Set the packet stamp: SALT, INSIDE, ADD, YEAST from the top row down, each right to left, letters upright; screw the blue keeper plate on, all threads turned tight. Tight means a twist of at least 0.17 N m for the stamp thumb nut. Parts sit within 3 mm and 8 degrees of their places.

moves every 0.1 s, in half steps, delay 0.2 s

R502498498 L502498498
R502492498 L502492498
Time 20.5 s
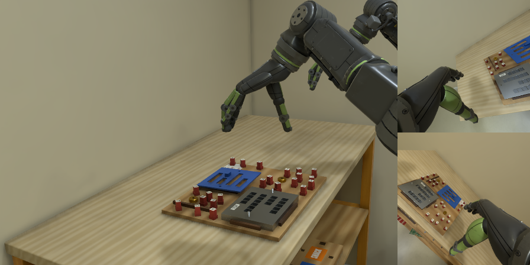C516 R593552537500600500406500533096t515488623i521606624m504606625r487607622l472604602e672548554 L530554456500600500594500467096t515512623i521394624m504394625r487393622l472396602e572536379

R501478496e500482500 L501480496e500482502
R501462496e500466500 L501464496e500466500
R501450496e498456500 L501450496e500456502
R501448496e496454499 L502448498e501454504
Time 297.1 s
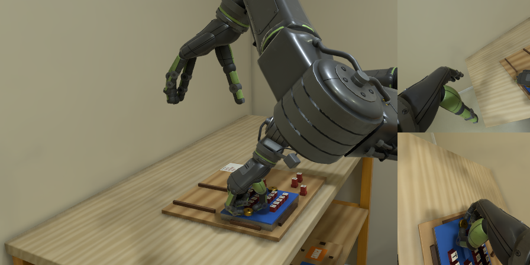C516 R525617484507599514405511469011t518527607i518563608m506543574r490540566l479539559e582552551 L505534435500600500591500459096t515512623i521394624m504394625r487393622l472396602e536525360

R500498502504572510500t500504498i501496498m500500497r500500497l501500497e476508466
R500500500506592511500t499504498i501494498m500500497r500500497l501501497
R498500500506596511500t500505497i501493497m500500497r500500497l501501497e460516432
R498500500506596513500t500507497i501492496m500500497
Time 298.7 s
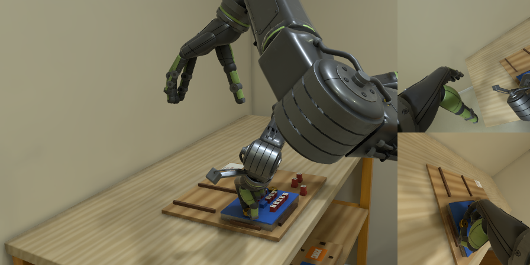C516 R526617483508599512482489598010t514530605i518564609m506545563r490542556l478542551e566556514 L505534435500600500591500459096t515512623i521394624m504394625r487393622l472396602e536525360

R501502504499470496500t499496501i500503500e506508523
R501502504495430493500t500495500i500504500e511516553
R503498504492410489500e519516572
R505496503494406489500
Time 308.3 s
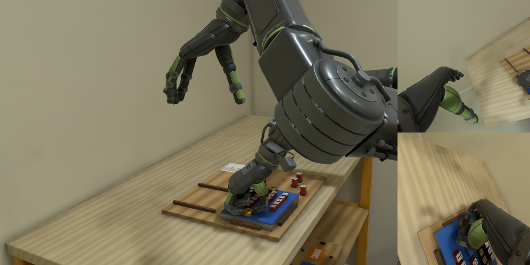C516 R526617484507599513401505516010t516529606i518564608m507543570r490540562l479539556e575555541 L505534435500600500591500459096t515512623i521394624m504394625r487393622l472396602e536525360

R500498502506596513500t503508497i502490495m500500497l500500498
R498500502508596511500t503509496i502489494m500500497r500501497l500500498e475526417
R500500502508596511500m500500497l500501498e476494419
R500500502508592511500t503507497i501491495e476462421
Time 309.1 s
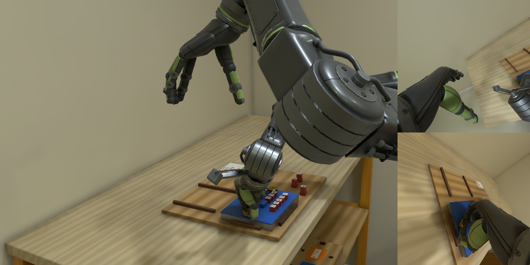C516 R525617483508599513484489598009t515530606i518565608m507543565r491540558l479540553e566555514 L504534435500600500591500459096t515512623i521394624m504394625r487393622l472396602e536525360

R505500503494412491500e520522572
R502498502492408491500t500499500i500502500m500500501
R502498500492408489500t501501500m500500502r500500502l500500501
R502496500494408489500t501501500m500500504l500500502
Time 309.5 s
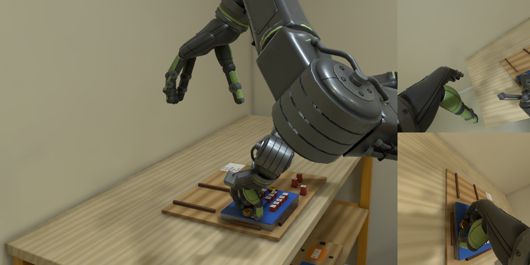C516 R525618484507599513437495577016t515525607i518568608m507544566r491540559l479540553e570558528 L505534436500600500591500459096t515512623i521394624m504394625r487393622l472396602e536525360

R502498500494406489500
R502498502492406489500t502500500i500494500m500500506r499500506l500499505
R502498502492408489500
R502498502492414489500t501500500
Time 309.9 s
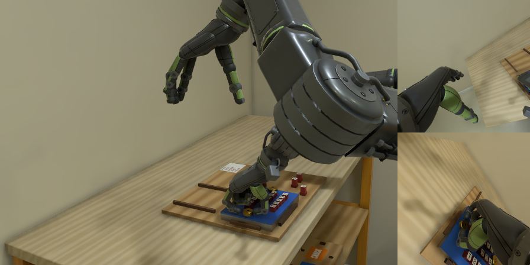C516 R525618483507599513403503525016t516525607i518569608m507543570r491540561l478540555e575554540 L505534435500600500591500459096t515512623i521394624m504394625r487393622l472396602e536525360

R500498502495442493500t500502500i500499499
Rt501507498i501495497m500500499r500501499l501500499
R502498500500530502500t501511496i502491495m500500497r500500497l501500497
R504498499505574507500t501513495i502489494
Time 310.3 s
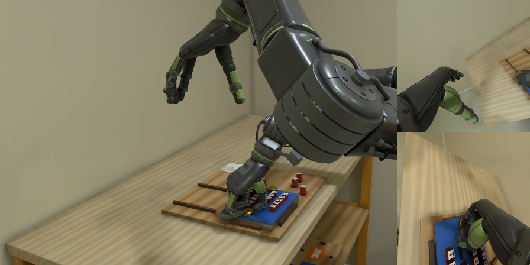C516 R525617484506599513406510466013t517526607i518564608m507543574r490540566l478539559e582552551 L505534436500600500591500459096t515512623i521394624m504394625r487393622l472396602e536525360

R504498499506592511500m500500497r500500497e462510442
R502498498506594513500t502513495i502488494m500500497r500500497l501501498
R500498500508596513500m500500497l501501498
R500498500508596513500m500500497r500500497l501501498
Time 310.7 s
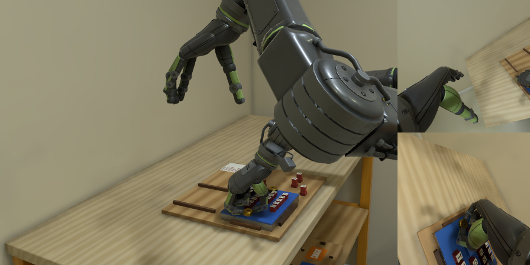C516 R526617484507599513400507507010t516528606i518563608m507543571r490540563l479539557e578554545 L505534436500600500591500459096t515512623i521394624m504394625r487393622l472396602e536525360

R498500500508596513500m500500497r500501497l500500498e469526414
R498500500508598513500
R498498500508596513500i502486492m500500497r500501497l500500498e475494417
R500498502508588511500e477458425
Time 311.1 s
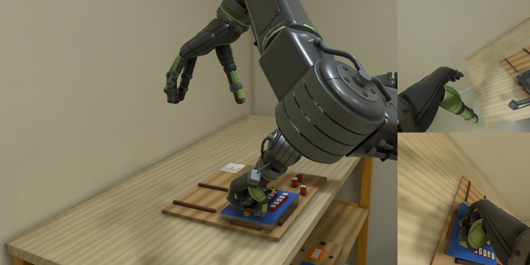C516 R526617484508599513429497571009t515529606i518564609m507543567r490540560l479540554e570559529 L505534435500600500591500459096t515512623i521394624m504394625r487393622l472396602e536525360

R498498502506558509500e485464448
Rt506511496i503486492m500501498r500501499l500501499
hold
hold
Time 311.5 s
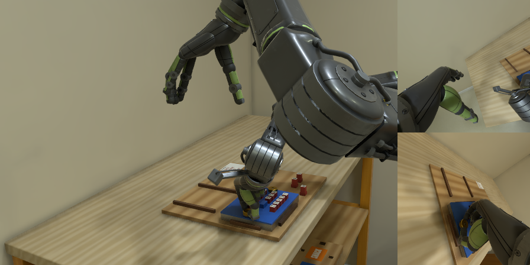C516 R525617483508599513481489597009t513530606i517564609m507543564r490541557l479540552e566555514 L504534435500600500591500459096t515512623i521394624m504394625r487393622l472396602e536525360

R502498502500500500500r499501499l500501499
hold
hold
hold
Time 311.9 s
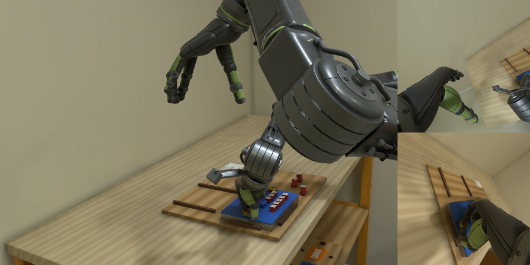C516 R526617483507599513481489598010t515530606i519564609m507544563r490542557l478541551e566555514 L505534435500600500591500459096t515512623i521394624m504394625r487393622l472396602e536525360

hold
R502498502500500500500
hold
hold
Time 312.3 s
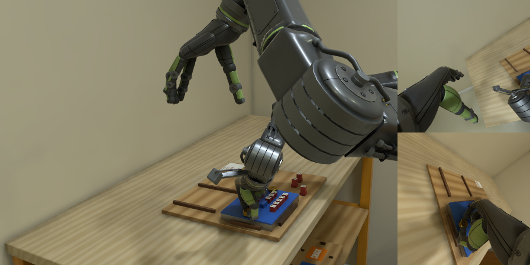C516 R526617483508599513481489598010t516529606i519564609m507544563r490542556l478542551e566555515 L505534435500600500591500459096t515512623i521394624m504394625r487393622l472396602e536525360

hold
R500500502500510502500t503507497i501491495
R498502502t500501499i500498499
R499504504497472496500t500498500i500502500e503510518
R499504504494430491500t500496500i500504500e514518556
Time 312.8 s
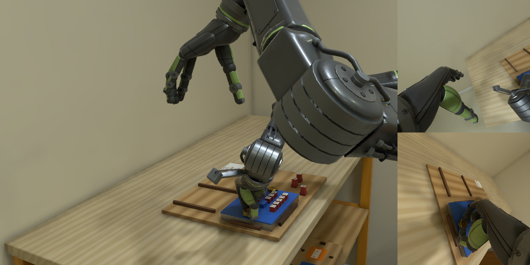C516 R526617483508599512483489598010t516529607i519564609m507544563r490542556l478542551e566555514 L505534435500600500591500459096t515512623i521394624m504394625r487393622l472396602e536525360

R501502504494412489500t500494502i500504500e521520574
R503498504494406489500t500496501
R502498502492408489500t500498500i500502500
R504496499492408489500t500501499i499501499m500499504r500500503l500499503e532490578
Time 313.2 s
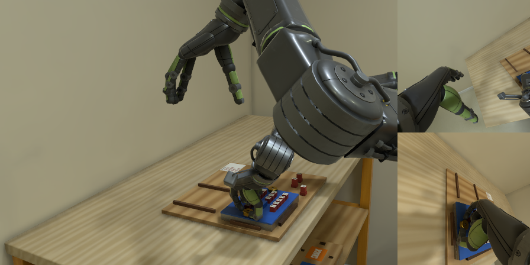C516 R525618484508599513444494583015t516526607i518567609m507544563r490542556l478542551e569558524 L504534435500600500591500459096t515512623i521394624m504394625r487393622l472396602e536525360

R504496499492406489500t500501499m500499506l500498504
R502498500492406489500t502506500i500493499m500499511r501498510l501497508
R500498502492408489500i500494499e537482561
R502498502492414491500t502504500i501494500r500499506
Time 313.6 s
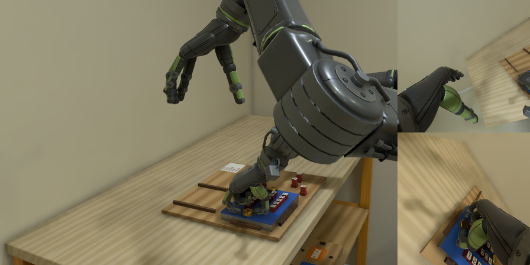C516 R525618484508599513403504526017t516524607i518569609m507543566r490542558l478541553e575555541 L505534435500600500591500459096t515512623i521394624m504394625r487393622l472396602e536525360

R500498502495440495500t500499499i500499499
Rt500503497i501495497m500500498r500500499l500501499
R500500502500530502500t500508496i502491495m500500497r500500497l501500497
R502498502503574508500t500512495i502489494m500500497e473508462
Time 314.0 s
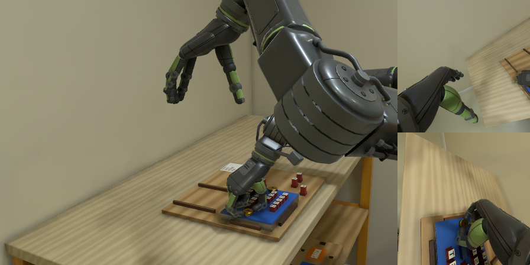C516 R525618484506599513407510465012t518527607i518564608m507543574r490540566l479539559e582552551 L505534436500600500591500459096t515512623i521394624m504394625r487393622l472396602e536525360

R502498500506592511500i502490495m500500497r500500497l501501497
R502498500508594513500t501512495i501488494m500500497r500500497l501501498
R500498500508596513500i502487494m500500497l500500498e460520424
R500498500508596513500m500500497r500500497l500500498
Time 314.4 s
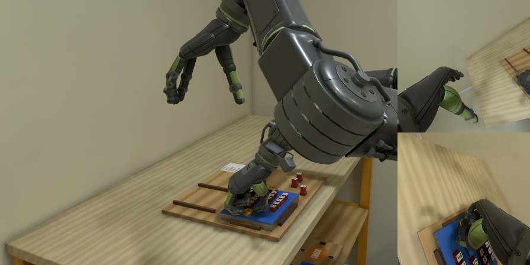C516 R526618484507599513402505517010t516529606i518563608m507543570r490540562l479540556e576556541 L505534435500600500591500459096t515512623i521394624m504394625r487393622l472396602e536525360

R498498502508596513500
R498498502508596513500t503511495m500500497r500501497l500501498e478526423
R500498502508598513500e475490417
R500498502508592511500t504508497i502489494e476458421
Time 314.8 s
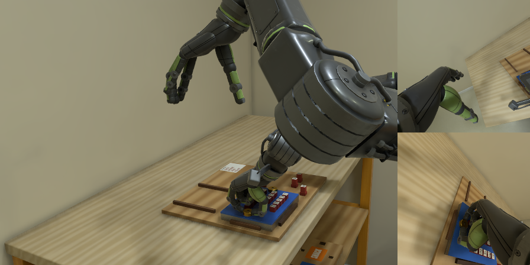C516 R526618483508599513436495576009t515529606i518564609m507543567r490540559l479540553e569561524 L505534435500600500591500459096t515512623i521394624m504394625r487393622l472396602e536525360

R499498504506562509500t501503499i500496498m500500501r500499501e485464446
Rt500498500i499501499l500499501
R503500506499474496500t501496501i499503500e506510521
R505500505494430491500t500495500i499505500m500500501e514522556
